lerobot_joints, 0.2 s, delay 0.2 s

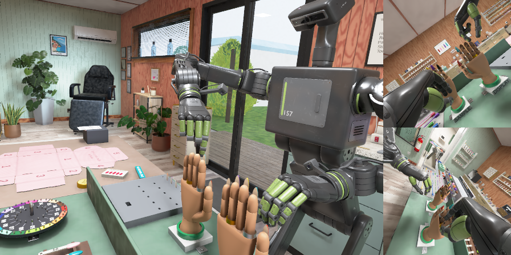R joints 104 39 -106 104 105 -30 -7, 490 -14 1032, 8 22 -97, 41 88 23, 7, tips 15 31 124, 15 62 125, 6 43 74, -10 41 66, -22 39 60. L joints 37 68 -72 135 -29 -49 93, 451 177 940, 63 -19 -75, -72 21 -66, 8, tips 15 -36 124, 21 -58 125, 4 -58 125, -12 -58 122, -28 -60 109. Torso joints 425. Camera 858 461 1218, -57 -80 -21, -82 57 6
{"right_j1.pos": 104.5, "right_j2.pos": 38.9, "right_j3.pos": -106.5, "right_j4.pos": 103.7, "right_j5.pos": 105.5, "right_j6.pos": -30.0, "right_j7.pos": -6.5, "right_grip.pos": 7, "right_thumb_x.pos": 15.1, "right_thumb_y.pos": 30.9, "right_thumb_z.pos": 124.4, "right_index_x.pos": 15.3, "right_index_y.pos": 62.3, "right_index_z.pos": 125.3, "right_middle_x.pos": 6.4, "right_middle_y.pos": 43.3, "right_middle_z.pos": 74.3, "right_ring_x.pos": -9.8, "right_ring_y.pos": 40.5, "right_ring_z.pos": 66.5, "right_little_x.pos": -21.5, "right_little_y.pos": 39.5, "right_little_z.pos": 59.6, "left_j1.pos": 36.7, "left_j2.pos": 68.0, "left_j3.pos": -72.4, "left_j4.pos": 134.5, "left_j5.pos": -29.2, "left_j6.pos": -49.1, "left_j7.pos": 92.9, "left_grip.pos": 8, "left_thumb_x.pos": 14.8, "left_thumb_y.pos": -35.8, "left_thumb_z.pos": 124.2, "left_index_x.pos": 21.0, "left_index_y.pos": -58.4, "left_index_z.pos": 125.0, "left_middle_x.pos": 4.1, "left_middle_y.pos": -58.5, "left_middle_z.pos": 125.3, "left_ring_x.pos": -12.5, "left_ring_y.pos": -58.5, "left_ring_z.pos": 121.9, "left_little_x.pos": -27.8, "left_little_y.pos": -60.5, "left_little_z.pos": 109.0, "t1.pos": 425.4}

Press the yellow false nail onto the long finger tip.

{"right_j1.pos": 91.3, "right_j2.pos": 36.7, "right_j3.pos": -90.7, "right_j4.pos": 89.3, "right_j5.pos": 125.8, "right_j6.pos": -56.7, "right_j7.pos": -51.2, "right_grip.pos": 7, "right_thumb_x.pos": 15.2, "right_thumb_y.pos": 30.9, "right_thumb_z.pos": 124.4, "right_index_x.pos": 15.3, "right_index_y.pos": 61.4, "right_index_z.pos": 125.2, "right_middle_x.pos": 6.3, "right_middle_y.pos": 43.5, "right_middle_z.pos": 73.9, "right_ring_x.pos": -9.8, "right_ring_y.pos": 40.5, "right_ring_z.pos": 66.5, "right_little_x.pos": -21.8, "right_little_y.pos": 39.7, "right_little_z.pos": 59.1, "left_j1.pos": 36.7, "left_j2.pos": 68.0, "left_j3.pos": -72.4, "left_j4.pos": 134.5, "left_j5.pos": -29.4, "left_j6.pos": -49.2, "left_j7.pos": 92.9, "left_grip.pos": 8, "left_thumb_x.pos": 14.6, "left_thumb_y.pos": -35.5, "left_thumb_z.pos": 123.7, "left_index_x.pos": 21.0, "left_index_y.pos": -58.5, "left_index_z.pos": 125.0, "left_middle_x.pos": 4.1, "left_middle_y.pos": -58.4, "left_middle_z.pos": 125.9, "left_ring_x.pos": -12.5, "left_ring_y.pos": -58.4, "left_ring_z.pos": 121.9, "left_little_x.pos": -27.8, "left_little_y.pos": -60.5, "left_little_z.pos": 109.0, "t1.pos": 425.8}
